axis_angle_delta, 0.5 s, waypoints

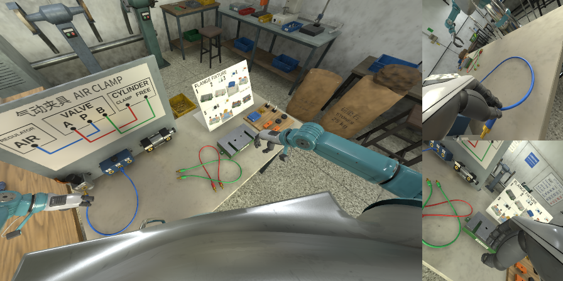R 381 -301 162, 0 0 -100, 91 42 0, 20, tips 15 29 124, 24 64 126, 6 64 125. L 307 492 59, 17 1 -98, -7 100 0, 0, tips 15 -37 126, 25 -50 126, 7 -52 127. Base. Camera 92 -13 715, 55 -10 -83, -18 -98 0

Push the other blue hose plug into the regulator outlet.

right position: 0.0 0.0 0.0; thumb: 0.0 0.0 0.0; index: 0.0 0.1 0.0; middle: 0.0 0.0 0.0
left position: 1.8 0.7 0.0; rotation: 0.29 0.96 -0.04 0.1; thumb: 0.1 -1.5 -0.5; index: -0.2 0.7 -0.2; middle: -0.1 0.7 -0.4
base: 0.0 0.0 0.0
